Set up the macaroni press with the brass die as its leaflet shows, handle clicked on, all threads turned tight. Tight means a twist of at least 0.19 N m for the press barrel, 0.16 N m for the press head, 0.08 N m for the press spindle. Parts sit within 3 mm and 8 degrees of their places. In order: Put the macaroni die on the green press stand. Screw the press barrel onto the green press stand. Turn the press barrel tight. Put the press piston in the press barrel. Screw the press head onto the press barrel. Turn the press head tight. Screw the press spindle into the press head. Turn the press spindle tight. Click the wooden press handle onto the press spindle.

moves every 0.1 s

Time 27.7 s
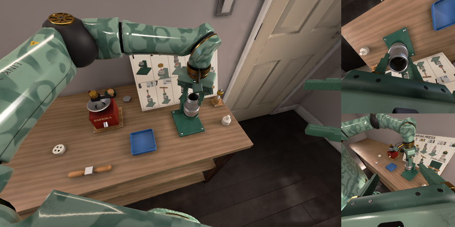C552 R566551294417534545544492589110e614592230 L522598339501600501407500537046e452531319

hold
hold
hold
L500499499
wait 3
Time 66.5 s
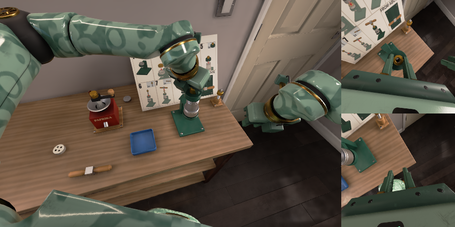C552 R565597313502594535600500495026e626548257 L522582339532587538577500436025e431530319

L503508503
L500508501
L499508500
L499507499
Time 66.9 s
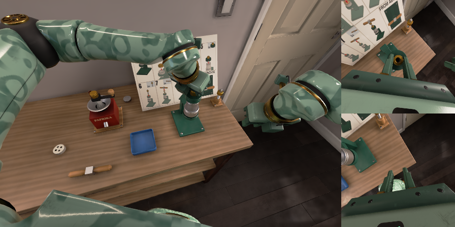C552 R565597313502594535600500495026e626548257 L522586340532587539577500436025e432532319

L500503499
hold
hold
L500499500
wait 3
L500500500500500500510
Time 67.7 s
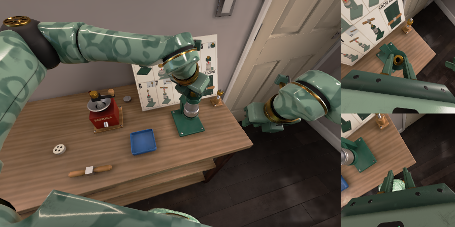C552 R565597313502594535600500495026e626548257 L522586340532587539577500436025e432533319

hold
hold
hold
L499500499498500502500
L499501498493500506500
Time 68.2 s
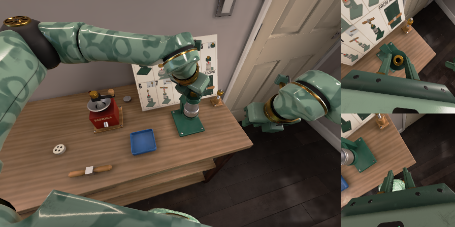C552 R565597313502594535600500495026e626548257 L522587340531587537577500436035e433533319

L499501498489500509500
L500501498487500511500
L499501498486500511500
L499500498486500511500
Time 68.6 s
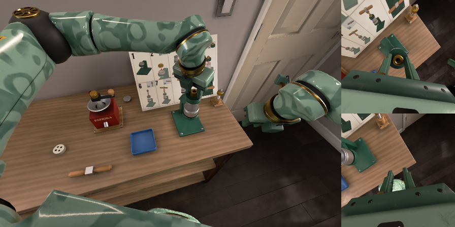C552 R565597313502594535600500495026e626548257 L522587339517596521577500436035e440529320

L499501498486500511500
L499501498487500511500
L500500499489500509500
L500499499494500505500
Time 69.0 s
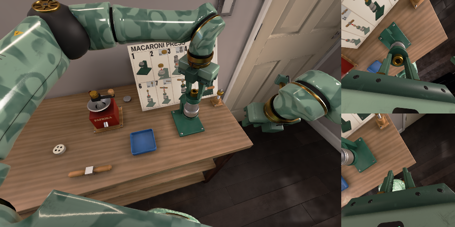C552 R565597313502594535600500495026e626548257 L522588339502600501577500436035e451527319

hold
hold
hold
L500500500
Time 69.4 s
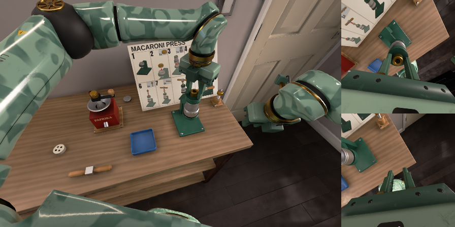C552 R565597313502594535600500495026e626548257 L522588339500600500577500436035e452526318

L500500500500500500475
hold
hold
hold
L500500499500502500500
